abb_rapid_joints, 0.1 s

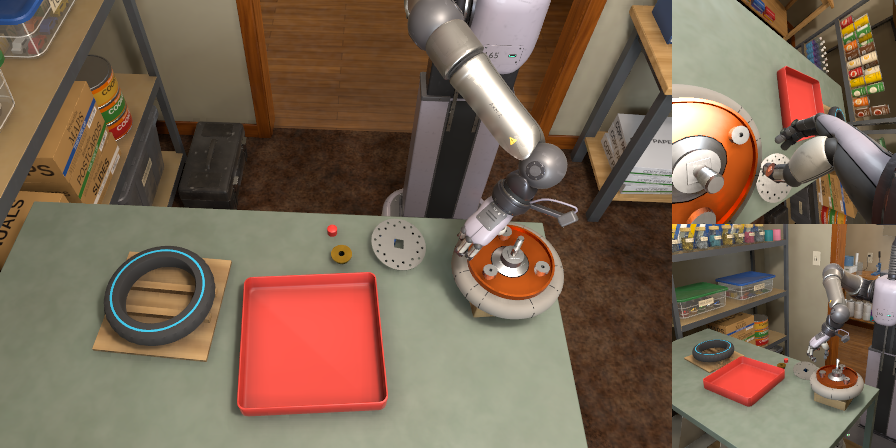R joints 119 9 45 70 -73 -80 94, 576 -80 162, -26 1 -97, 63 -76 -18, 29, tips 12 18 105, 20 60 105, 5 60 105, -8 34 55. Torso joints 831. Base. Camera 1129 -301 984, -58 -3 -81, -5 100 0
MoveAbsJ [119.0,8.7,44.9,69.7,-73.2,-80.0,93.7], vmax, fine, tool0;
g_MoveTo 29.0;
Set_thumb [12.3,18.4,104.6];
Set_index [19.5,59.6,105.0];
Set_middle [5.1,60.4,105.4];
Set_ring [-8.1,33.7,55.5];
Set_torso [830.6];
Set_base [0.0,0.0,0.0];

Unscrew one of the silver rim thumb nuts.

MoveAbsJ [119.6,5.3,45.8,69.4,-78.3,-79.8,106.2], vmax, fine, tool0;
g_MoveTo 29.1;
Set_thumb [12.4,18.2,104.6];
Set_ring [-8.2,33.7,55.6];
